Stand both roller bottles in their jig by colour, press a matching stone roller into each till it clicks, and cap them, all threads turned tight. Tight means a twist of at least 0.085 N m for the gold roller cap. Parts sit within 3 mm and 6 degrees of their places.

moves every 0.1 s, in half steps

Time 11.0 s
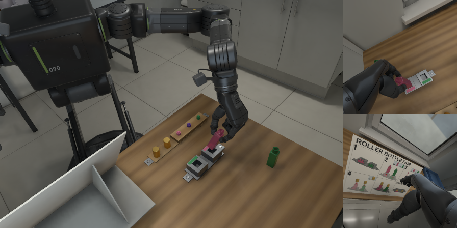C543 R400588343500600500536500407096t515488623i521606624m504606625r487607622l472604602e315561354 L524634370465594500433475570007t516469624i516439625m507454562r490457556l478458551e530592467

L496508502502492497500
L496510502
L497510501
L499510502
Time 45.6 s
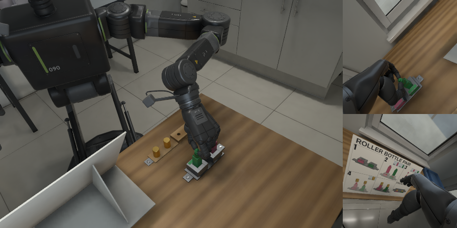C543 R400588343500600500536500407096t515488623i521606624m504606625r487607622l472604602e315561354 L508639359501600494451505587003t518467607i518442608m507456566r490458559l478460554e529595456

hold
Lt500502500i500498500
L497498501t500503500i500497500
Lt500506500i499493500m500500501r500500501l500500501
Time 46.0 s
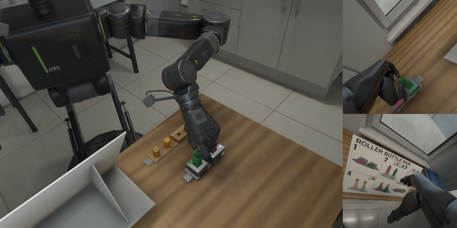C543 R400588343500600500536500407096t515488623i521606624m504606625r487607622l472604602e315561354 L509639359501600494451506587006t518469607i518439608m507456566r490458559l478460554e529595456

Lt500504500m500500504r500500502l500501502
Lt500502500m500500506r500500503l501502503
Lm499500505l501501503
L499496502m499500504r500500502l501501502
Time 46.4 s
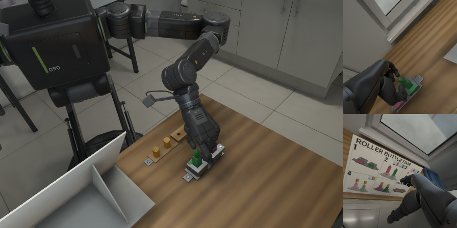C543 R400588343500600500536500407096t515488623i521606624m504606625r487607622l472604602e315561354 L508639359501600494451505587013t518473607i517433608m507456572r490458562l479461557e529595456

L499486502r500500502l500500502
L499478502
L499476497506500501500e501484487
L501480494511500502500r500501501l500499501
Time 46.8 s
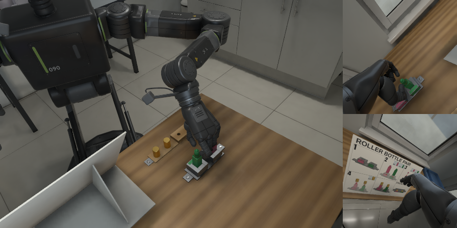C543 R400588343500600500536500407096t515488623i521606624m504606625r487607622l472604602e315561354 L508636359501600495451504587013t518473607i517433608m506456574r490458564l479461558e529593455

L506486483511500502500
L508492475l500500501
L509500477r500501501
L506504487
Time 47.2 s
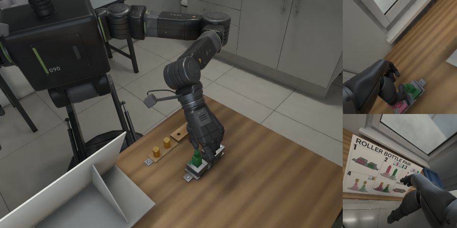C543 R400588343500600500536500407096t515488623i521606624m504606625r487607622l472604602e315561354 L510635355500600500451500587013t518473607i517433608m506456574r490459565l478461560e528592450

L502510497
L500512500
L497516501i500501499
L499522502
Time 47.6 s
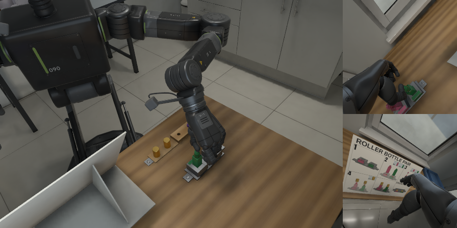C543 R399588343500600500536500407096t515488623i521606624m504606625r487607622l472604602e315561354 L511636354500600500451500587012t517472605i517433608m506456574r490460566l478461560e528593449

L499528502
L501532503
hold
L502526501
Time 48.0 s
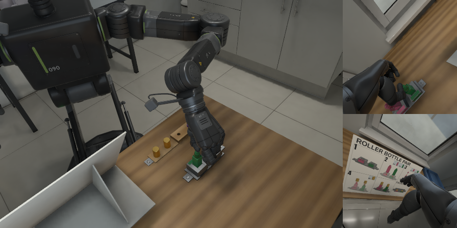C543 R399588344500600500536500407096t515488623i521606624m504606625r487607622l472604602e315561354 L510637354500600499451500587010t516470602i517434608m506456574r490460566l478461560e528594450

L503514499t501503505
L503498499t501504506
L502486501t501504506
L499474502t501504506
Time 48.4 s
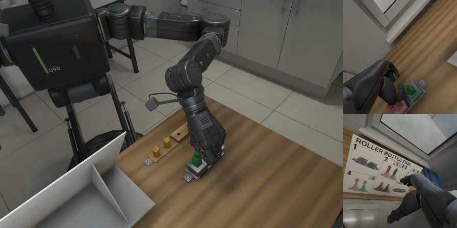C543 R399588343500600500536500407096t515488623i521606624m504606625r487607622l472604602e315562354 L511636354499600501451499587013t517473607i517434608m506456574r490460566l478461560e528593449

L498462503
L498450503t500499499
L498448503
L497454501t500498497
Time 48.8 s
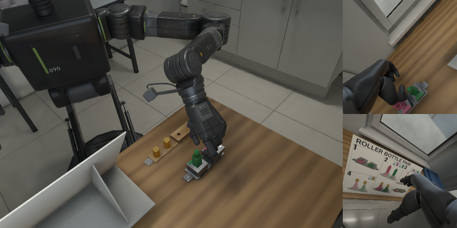C543 R399588343500600500536500407096t515488623i521606624m504606625r487607622l472604602e315561354 L511629354500600500451500587014t518474609i517434608m506456574r490460566l478461560e528591449

L498470499
Lt500499499
hold
hold
Lt500501501i500499502m500500501
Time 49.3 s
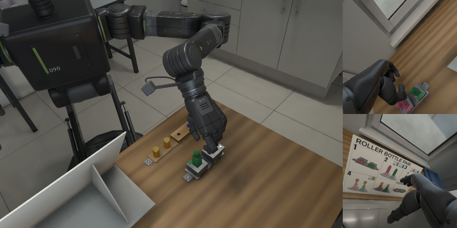C543 R400588343500600500536500407096t515488623i521606624m504606625r487607622l472604602e315561354 L511624354500600500451500587012t518472606i517434608m506456574r490460566l478461560e528590448

Lt500506508i499491511m500499510
Lt500519517i501477517m499486535
Lt499531516i504467513m499463547
Lt500530508i504475505m501443537
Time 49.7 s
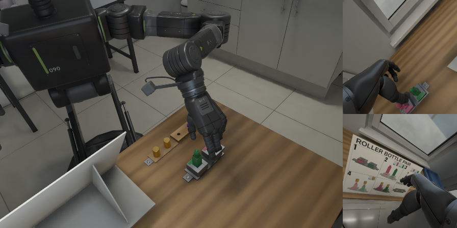C543 R399588343500600500536500407096t515488623i521606624m504606625r487607622l472604602e315561354 L511624354500600500451500587065t517498625i519403626m505433618r490460566l478461560e528590448

Lt498520499i505489500m502452515
Lt498509498i504495499m501472502
hold
hold
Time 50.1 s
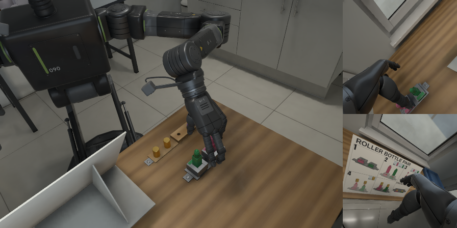C543 R399588343500600500536500407096t515488623i521606624m504606625r487607622l472604602e315561354 L511624354500600500451500587096t515512623i524394624m506394626r490460566l478461560e528590448

hold
L482498517500496500500t500499501i500501501m500501500e501494505
L467502536500492500500t500493501i500507501m500507500e503494514
L448504555498488499500t500488501i500512501m500512500e503496518
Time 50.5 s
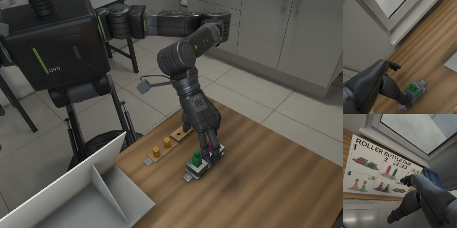C543 R400588343500600500536500407096t515488623i521606624m504606625r487607622l472604602e315561354 L508625357500600500448500586096t515511623i524398626m506396626r490460566l478461560e529589450

L437510565501486498500t500486501i500510500m500511500
L431516571501484498500m500512500
L431524571500484500500i500507499m500512500
L434536570502484501500t500497499i500510500m500512500
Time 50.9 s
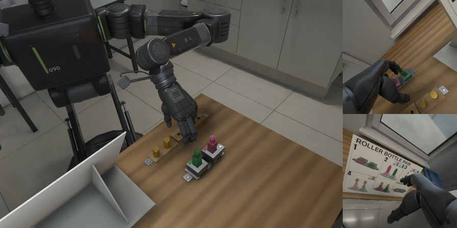C543 R399588343500600500536500407096t515488623i521606624m504606625r487607622l472604602e315561354 L494629372501600499439501579068t515496625i524412625m506414626r490460566l478461560e529590452

L440544564502484501500t500492500i500511500m500512500
L450552552502486501500t500489500i500511500m500512500
L464554536502488501500t500491500i500510500m500505500e495518485
L480544521502490501500t500491500i500505500m500504500e496516488
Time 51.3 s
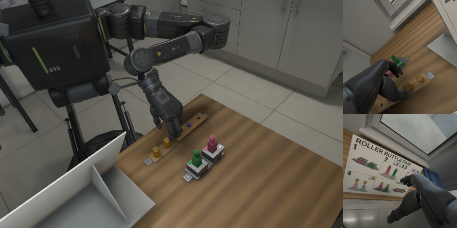C543 R399588343500600500536500407096t515488623i521606624m504606625r487607622l472604602e315561354 L485639381500600500431500573045t515485625i524425626m506426626r490460566l478461560e528594451

L489530510500494500500t500500499i500501500e499512495
L495516504t500496499i500503499m500505499r500500499l501500499
L499508502t500497500i500502500m500501500r500500501l501500500
L499502502t500497500i500502500m500501500r499500500
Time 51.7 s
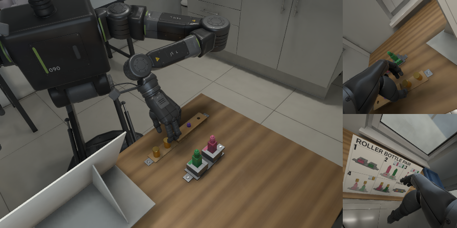C543 R399588343500600500536500407096t515488623i521606624m504606625r487607622l472604602e315561354 L484643382500600500430500571037t515481624i524428625m506429625r490460566l479461559e528596450

Lt500493499i500504499m500502499r500500499l500499499
Lt500499500i500501500m500499500r500500501l500499500
Lt500499500i500499500r500500501
Ll500500501
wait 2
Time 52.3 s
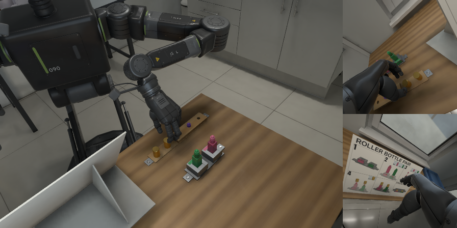C543 R399588343500600500536500407096t515488623i521606624m504606625r487607622l472604602e315561354 L484643382500600500430500572035t515478624i524428625m506428625r490460566l479461560e528596450

L500512500t500495500i500505500m500506500
L500526500t500490500i500511500m500511500
L502534501t500489500i500511500m500511500
L501530503500498500500t500493499i500503500m500503499r500500499l500500499
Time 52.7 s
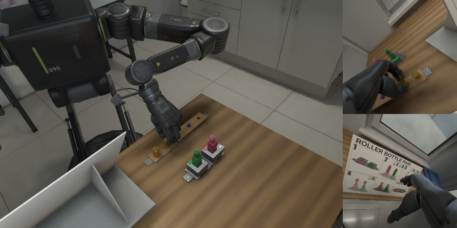C543 R399588343500600500536500407096t515488623i521606624m504606625r487607622l472604602e315561354 L484647382500600500430500572017t515470624i524437625m506438625r490460566l479461560e528598451

L501520503t500502500i500501500m500501500r500500499l500501500
L499512502t501490497i499506498m500506498l500500499
Lt502478493i498513496m500512496r500500497l501500497
Lt504468487i497517494m499515493
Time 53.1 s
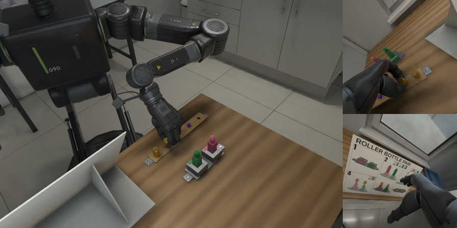C543 R399588343500600500536500407096t515488623i521606624m504606625r487607622l472604602e315561354 L485650382500600500430500571014t515468624i524439625m506440625r490460564l479461558e528599451

Lr500500497
Lt504471487m500514493r500500497l501500498
Lt503473489m500513494l501499498
Lt502476490i498515494m500512494r500500497l500500498
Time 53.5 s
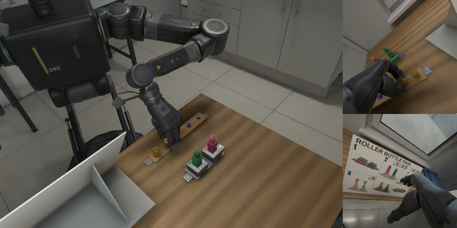C543 R399588343500600500536500407096t515488623i521606624m504606625r487607622l472604602e315561354 L485650382500600500430500571013t516467624i523438625m505440625r490460561l479460555e528599451

Lt501479492i498513496m500511495r500500497l500500498
Lt501481493i498512496m501510496l500500498
Lt501483494m500509496r500499498l500499498
L503488499500498500500t501485495i498511497m500508497
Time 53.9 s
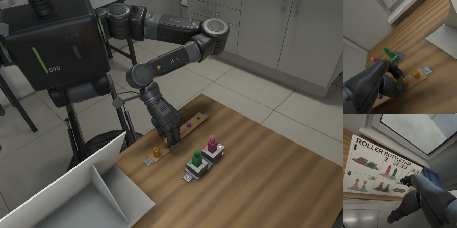C543 R399588343500600500536500407096t515488623i521606624m504606625r487607622l472604602e315561354 L485650382500600500429500571013t515468624i524438625m506440625r490459558l479460552e528599451

L509468496500494500500t501486496i498510497r500499499l500499499
L529446492500484500500m500507497r500499499l500499499
L551434486500476500500
L569430479500468500500t501486495i499508497r499499499l500499499
